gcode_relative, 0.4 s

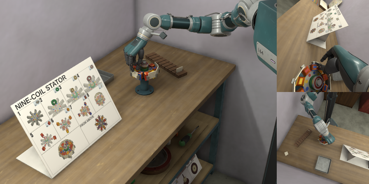R 446 -446 948, 3 2 -100, 94 33 3, 3, tips 15 33 125, 16 58 126, 7 44 66, -10 41 59, -22 40 54. Base. Camera 895 1049 1858, -25 -80 -55, -95 30 -1

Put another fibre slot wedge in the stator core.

G91 G1 X-25.9 Y16.3 Z12.8 A-1.6 B-0.5 C7.3 S5.1
M100 (thumb) 0.1 0.9 0.0
M100 (index) 0.0 -0.9 -0.5
M100 (middle) 0.0 -1.0 5.5
M100 (ring) 0.1 -0.1 2.8
M100 (little) 0.4 0.2 2.9
